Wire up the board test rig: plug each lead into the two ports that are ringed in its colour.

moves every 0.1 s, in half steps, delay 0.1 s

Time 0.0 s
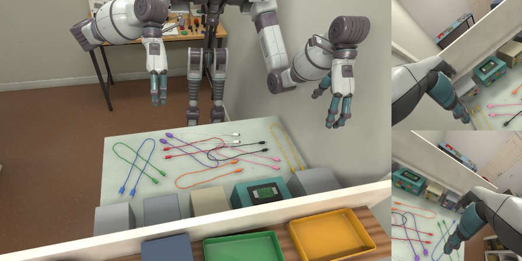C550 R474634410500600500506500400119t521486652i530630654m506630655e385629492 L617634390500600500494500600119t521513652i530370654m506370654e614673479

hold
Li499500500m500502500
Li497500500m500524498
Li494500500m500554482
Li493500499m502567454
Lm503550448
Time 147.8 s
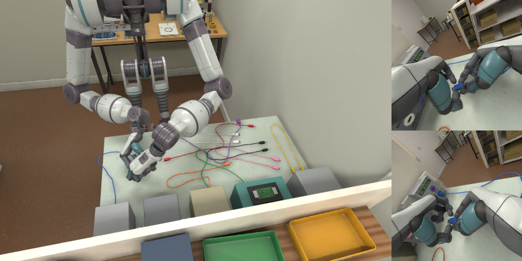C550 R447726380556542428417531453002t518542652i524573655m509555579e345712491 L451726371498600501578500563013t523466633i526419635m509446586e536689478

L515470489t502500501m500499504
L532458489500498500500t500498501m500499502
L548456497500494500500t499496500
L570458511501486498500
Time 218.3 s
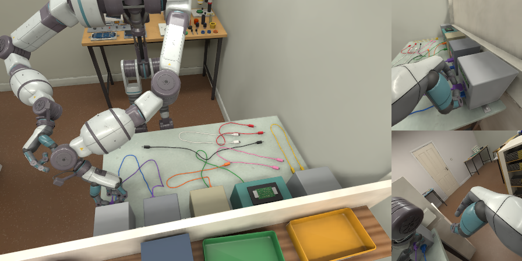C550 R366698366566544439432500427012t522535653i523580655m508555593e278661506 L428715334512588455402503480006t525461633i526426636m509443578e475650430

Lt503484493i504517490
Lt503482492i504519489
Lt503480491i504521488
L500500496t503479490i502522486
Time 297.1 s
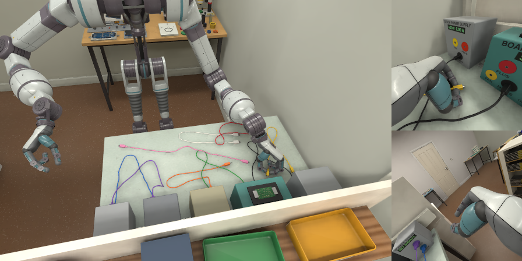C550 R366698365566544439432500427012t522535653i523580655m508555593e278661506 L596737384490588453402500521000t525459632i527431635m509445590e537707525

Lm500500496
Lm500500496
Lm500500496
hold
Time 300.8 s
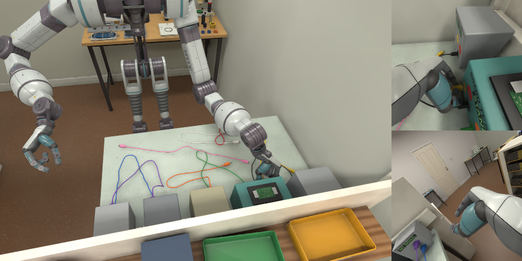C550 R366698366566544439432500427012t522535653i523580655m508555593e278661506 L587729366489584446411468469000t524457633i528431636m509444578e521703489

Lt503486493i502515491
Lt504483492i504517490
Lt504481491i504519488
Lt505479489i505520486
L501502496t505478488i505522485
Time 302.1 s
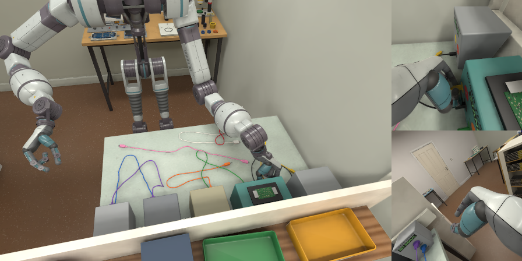C550 R366698366566544439432500427012t522535653i523580655m508555593e278661506 L587729365489584446411468469000t523457632i527430636m509444578e521703488

hold
L499504485
Lt504478488
hold
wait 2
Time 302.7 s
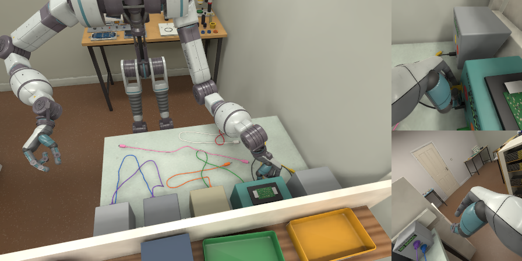C550 R366697366566544438432500427012t522535653i523580655m508555593e278661506 L587729364489584446411468469000t522457632i527430636m509444578e521702487

L500504489
L500502494
L501502496
L500502500
hold
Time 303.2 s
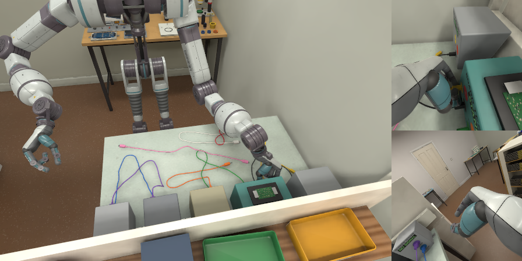C550 R366698366566544438432500427012t522535653i523580655m508555593e278661506 L587729364489584446411468469000t522457632i527430636m509444578e521702487

Lt504483492i504518489
Lt501494498i501506497
Lt500501500i500499500
hold
Lt500501500i500499500
Lt500501500i500499500
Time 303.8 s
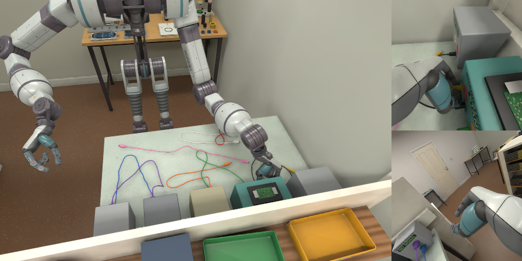C550 R366698366566544439432500427012t522535653i523580655m508555593e278661506 L587729364489584446411468469001t522458632i527429636m509444578e521703488

L500500500t500503500i500497500
Lt501507501i499492499m500501504
Lt502507501m500501507
Lt502503500m500500507
Lt502499500i500499500m500500507
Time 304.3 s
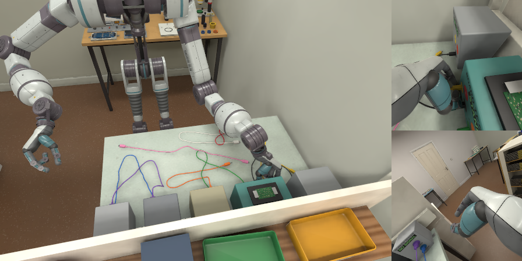C550 R366698365566544439432500427012t522535653i523580655m508555593e278661506 L587729364489584447410468469010t523464633i526423636m509445581e521703488

Lt501497500m500500507
Lm500501506
Lt500498500m500501505
hold
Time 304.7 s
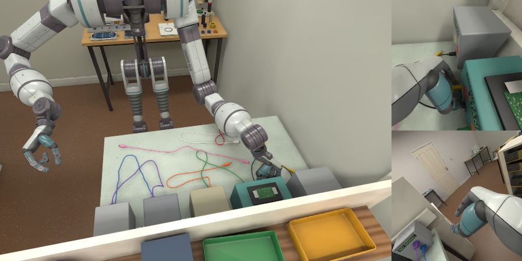C550 R366698365566544439432500427012t522535653i523580655m508555593e278661506 L587729365489584447410468469009t524463633i526421636m509445590e521703488

hold
L498482512t500502500i500498500
L495464526501500498500
L495448541502498494500
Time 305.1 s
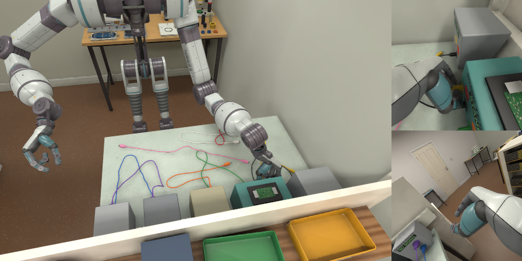C550 R366698365566544439432500427012t522535653i523580655m508555593e278661506 L587727366489584446411468469009t524463633i526421636m509446593e521703488

L504450553504494491500e510510531
L535464556506490485500e522506534
L567482555507488481500e533502532
L588502550507486481500e536498529
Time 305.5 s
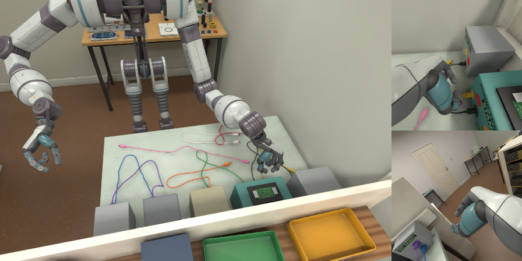C550 R366698366566544439432500427012t522535653i523580655m508555593e278661506 L591718376499586448410476464011t524464633i526419636m509446593e522705494

L594510546507486481500e537496527
L591518543507486481500e534494523
L585528540508486479500e530494522
L572538536505486481500e521496518
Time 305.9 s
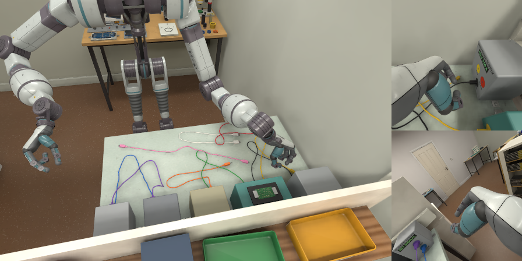C550 R366698365566544439432500427012t522535653i523580655m508555593e278661506 L610721386514587453412490454011t524464633i526419636m509446593e530704499

L559540526504488484500e516498515
L542542520504492491500
L529534513502496494500
L516518508
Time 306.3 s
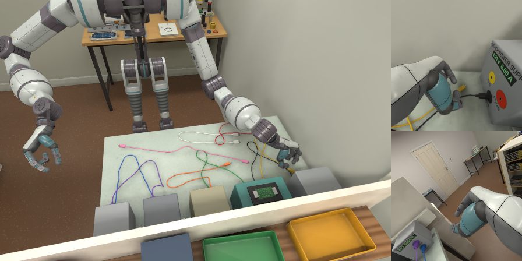C550 R366698366566544439432500427012t522535653i523580655m508555593e278661506 L621729391525587457414499448011t524464633i526419636m509446593e533703502

L507510505
hold
hold
hold
L504508491500506500500
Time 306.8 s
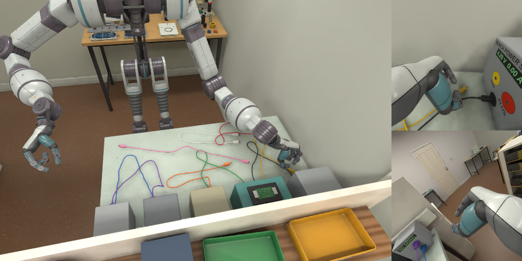C550 R366698365566544439432500427012t522535653i523580655m508555593e278661506 L623731392526587457415500448011t524464633i526419636m509446593e534703503

L508514484500510500500
L508522484500512500500
L507524488500512500500
L502524494
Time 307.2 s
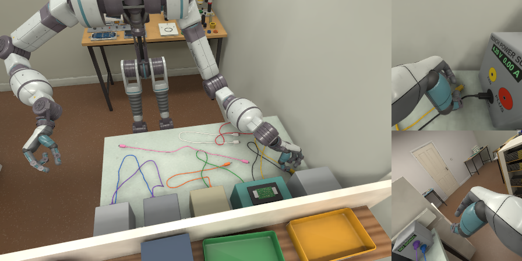C550 R366698365566544439432500427012t522535653i523580655m508555593e278661506 L624734389523587456411500453011t524464633i526419636m509446593e535703503

L501520496
L503514497
L507506494
L506504496
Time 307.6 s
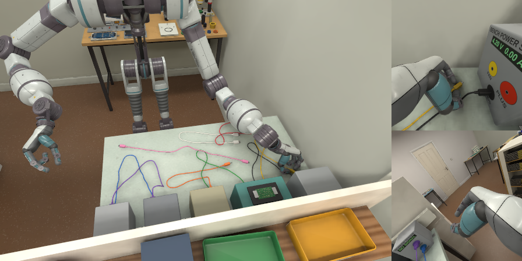C550 R366698366566544439432500427012t522535653i523580655m508555593e278661506 L625737388522587455410500456011t525464633i526419636m509446593e535703503

hold
L500506500t499500501
Lt500498501i500502500
Lt499495501i500505500
hold
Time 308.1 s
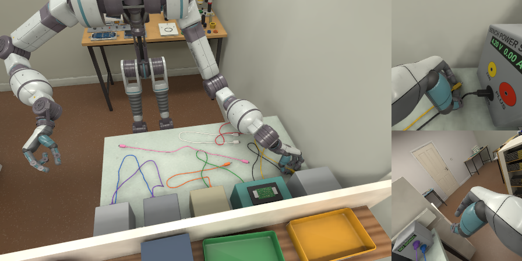C550 R366698366566544439432500427012t522535653i523580655m508555593e278661506 L625737388522587455410500456009t525463633i526420635m509446593e535702503

Lt499497500i500505500
Lt499498500i500505500
Lt499498500i500505500
Lt499501500i500501500
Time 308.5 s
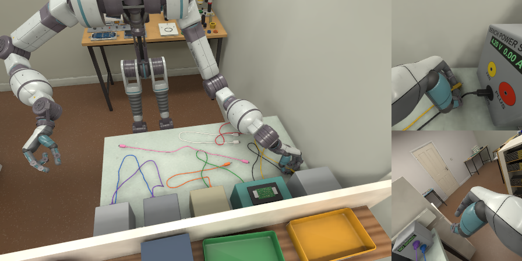C550 R366698366566544439432500427012t522535653i523580655m508555593e278661506 L625737388522587455410500456003t525460633i527426636m509446593e535703503

Lt500498499i501504498m500500499
Lt500494498i501506497m500501496
Lt500493498i501507497
L502504501t500493498i501506497m500500496
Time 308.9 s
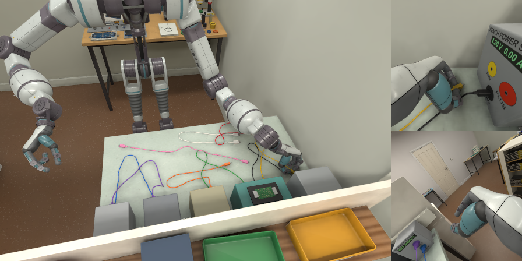C550 R366698366566544439432500427012t522535653i523580655m508555593e278661506 L625737388522587455410500456001t525459632i527429635m509446591e535703503

Lm500500496
Lm500500496
Li501506497m500500496
Lt500494498m500500496
